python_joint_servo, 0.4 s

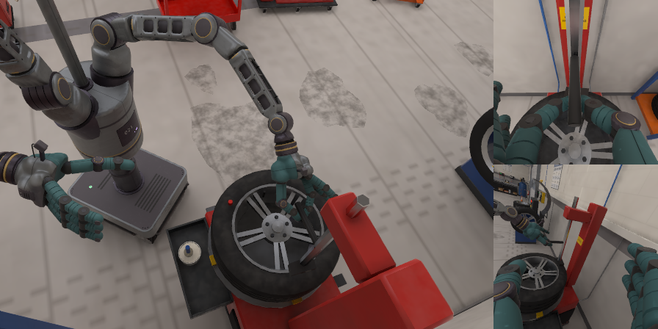R joints 58 -15 0 134 89 65 -64, 547 -478 824, 96 24 -16, 28 -91 30, 202, tips 0 -119 232, 37 116 235, 0 116 235, -37 116 235. L joints 0 65 23 57 -4 21 43, 1073 -157 536, 57 -59 -57, -72 -70 1, 0, tips 0 14 232, 37 -148 219, 0 -10 235, -37 -149 219. Torso joints 231. Camera 976 -725 1685, -13 50 -86, 91 40 10
right.servo_j([1.017, -0.254, 0.006, 2.332, 1.548, 1.135, -1.118])
right.gripper.move(0.202)
right.move_thumb(0.000, -0.119, 0.232)
right.move_index(0.037, 0.116, 0.235)
right.move_middle(0.000, 0.116, 0.235)
right.move_ring(-0.037, 0.116, 0.235)
left.servo_j([0.002, 1.139, 0.407, 0.996, -0.076, 0.360, 0.758])
left.gripper.move(0.000)
left.move_thumb(0.000, 0.014, 0.232)
left.move_index(0.037, -0.148, 0.219)
left.move_middle(0.000, -0.010, 0.235)
left.move_ring(-0.037, -0.149, 0.219)
torso.move(0.231)

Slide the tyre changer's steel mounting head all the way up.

right.servo_j([1.018, -0.256, 0.003, 2.336, 1.547, 1.138, -1.121])
left.servo_j([-0.047, 1.050, 0.379, 0.965, -0.059, 0.442, 0.812])
left.move_thumb(0.000, -0.014, 0.218)
left.move_index(0.037, -0.131, 0.229)
left.move_middle(0.000, 0.030, 0.211)
left.move_ring(-0.037, -0.131, 0.229)
torso.move(0.232)
